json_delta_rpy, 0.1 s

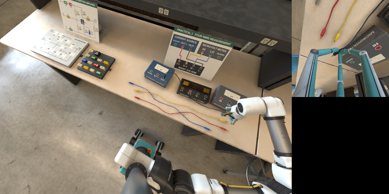R 574 -406 80, 22 -30 -93, 97 15 18, 5, tips 0 -13 199, 2 5 196, -8 4 198. Base. Camera 162 18 848, 31 18 -93, 48 -88 -1

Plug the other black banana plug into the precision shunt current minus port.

{"arm": {"position": {"x": 0.0, "y": 22.3, "z": 12.4}, "rotation": {"roll": 3.2, "pitch": -6.1, "yaw": 1.9}, "thumb": {"thumb_x": 0.0, "thumb_y": 1.7, "thumb_z": -1.1}, "index": {"index_x": -2.0, "index_y": -2.0, "index_z": -0.9}, "middle": {"middle_x": 2.8, "middle_y": -1.3, "middle_z": -1.3}}}
